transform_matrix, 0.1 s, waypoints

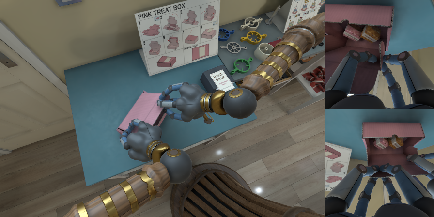R 598 -66 185, 71 28 -65, 22 79 58, 8, tips 0 -14 179, 14 0 180, 0 14 179, -14 0 180. L 616 96 142, 73 3 -68, -60 51 -62, 9, tips 0 23 177, 25 1 172, 5 -6 177, -6 3 175. Base. Camera 422 131 763, 25 -28 -93, -71 -71 2
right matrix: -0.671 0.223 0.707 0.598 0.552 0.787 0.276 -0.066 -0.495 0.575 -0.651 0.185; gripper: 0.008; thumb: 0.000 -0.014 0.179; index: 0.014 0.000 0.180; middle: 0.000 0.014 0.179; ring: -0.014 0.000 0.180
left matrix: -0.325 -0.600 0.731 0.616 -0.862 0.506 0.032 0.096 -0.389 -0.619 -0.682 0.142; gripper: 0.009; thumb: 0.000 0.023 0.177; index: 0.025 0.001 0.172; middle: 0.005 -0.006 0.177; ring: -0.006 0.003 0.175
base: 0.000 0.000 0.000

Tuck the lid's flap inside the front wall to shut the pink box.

right matrix: -0.673 0.222 0.706 0.599 0.553 0.784 0.281 -0.065 -0.491 0.579 -0.650 0.185; gripper: 0.000; thumb: 0.000 0.000 0.170; index: -0.009 0.000 0.165; middle: 0.001 -0.007 0.166; ring: 0.008 0.000 0.166
left matrix: -0.327 -0.607 0.724 0.616 -0.861 0.507 0.036 0.095 -0.389 -0.612 -0.689 0.142; gripper: 0.000; thumb: -0.002 0.016 0.174; index: 0.017 -0.001 0.168; middle: 0.000 0.014 0.163; ring: 0.010 0.000 0.164
